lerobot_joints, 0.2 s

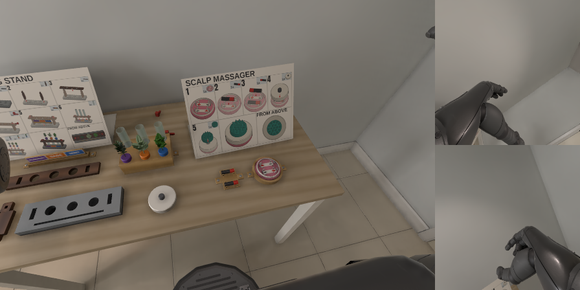R joints 99 128 -71 139 61 -26 98, 325 -430 546, 85 43 -31, 53 -71 47, 25, tips 15 17 125, 15 70 126, 6 43 75, -10 40 66, -22 39 60. L joints 76 20 -20 85 90 -60 71, 523 34 680, -22 -97 5, -98 22 -5, 96, tips 15 12 123, 21 -106 124, 4 -106 125, -13 -107 122, -28 -104 102. Torso joints 355. Base. Head -12 51. Camera 68 -18 661, 61 -14 -78, -22 -98 0
{"right_j1.pos": 99.0, "right_j2.pos": 127.8, "right_j3.pos": -70.9, "right_j4.pos": 139.0, "right_j5.pos": 61.5, "right_j6.pos": -25.7, "right_j7.pos": 97.5, "right_grip.pos": 26, "right_thumb_x.pos": 15.3, "right_thumb_y.pos": 16.6, "right_thumb_z.pos": 124.6, "right_index_x.pos": 15.2, "right_index_y.pos": 69.9, "right_index_z.pos": 125.7, "right_middle_x.pos": 6.0, "right_middle_y.pos": 43.0, "right_middle_z.pos": 74.5, "right_ring_x.pos": -9.9, "right_ring_y.pos": 40.0, "right_ring_z.pos": 65.9, "right_little_x.pos": -21.6, "right_little_y.pos": 39.3, "right_little_z.pos": 59.6, "left_j1.pos": 76.0, "left_j2.pos": 19.9, "left_j3.pos": -20.2, "left_j4.pos": 84.8, "left_j5.pos": 89.8, "left_j6.pos": -59.5, "left_j7.pos": 71.4, "left_grip.pos": 100, "left_thumb_x.pos": 15.0, "left_thumb_y.pos": 12.0, "left_thumb_z.pos": 123.1, "left_index_x.pos": 21.1, "left_index_y.pos": -105.6, "left_index_z.pos": 124.2, "left_middle_x.pos": 4.0, "left_middle_y.pos": -106.2, "left_middle_z.pos": 125.3, "left_ring_x.pos": -12.6, "left_ring_y.pos": -106.9, "left_ring_z.pos": 121.5, "left_little_x.pos": -28.1, "left_little_y.pos": -104.4, "left_little_z.pos": 102.2, "t1.pos": 354.9, "forward.pos": 0.0, "left.pos": 0.0, "turn_left.pos": 0.0, "pan.pos": -12.4, "tilt.pos": 50.7}

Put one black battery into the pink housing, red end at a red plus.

{"right_j1.pos": 94.8, "right_j2.pos": 121.9, "right_j3.pos": -72.2, "right_j4.pos": 140.1, "right_j5.pos": 57.2, "right_j6.pos": -28.9, "right_j7.pos": 95.0, "right_grip.pos": 15, "right_thumb_x.pos": 15.3, "right_thumb_y.pos": 26.6, "right_thumb_z.pos": 124.6, "right_index_x.pos": 15.2, "right_index_y.pos": 65.9, "right_index_z.pos": 125.7, "right_middle_x.pos": 5.9, "right_middle_y.pos": 43.1, "right_middle_z.pos": 74.6, "right_ring_x.pos": -9.8, "right_ring_y.pos": 39.9, "right_ring_z.pos": 65.7, "right_little_x.pos": -21.5, "right_little_y.pos": 38.6, "right_little_z.pos": 59.7, "left_j1.pos": 76.0, "left_j2.pos": 19.9, "left_j3.pos": -20.2, "left_j4.pos": 84.7, "left_j5.pos": 89.9, "left_j6.pos": -59.6, "left_j7.pos": 71.4, "left_grip.pos": 100, "left_thumb_x.pos": 15.0, "left_thumb_y.pos": 11.9, "left_thumb_z.pos": 123.1, "left_index_x.pos": 21.1, "left_index_y.pos": -105.6, "left_index_z.pos": 124.2, "left_middle_x.pos": 4.0, "left_middle_y.pos": -106.2, "left_middle_z.pos": 125.3, "left_ring_x.pos": -12.6, "left_ring_y.pos": -106.9, "left_ring_z.pos": 121.5, "left_little_x.pos": -28.1, "left_little_y.pos": -104.4, "left_little_z.pos": 102.2, "t1.pos": 354.8, "forward.pos": -0.2, "left.pos": 0.1, "turn_left.pos": 0.0, "pan.pos": -12.5, "tilt.pos": 50.6}
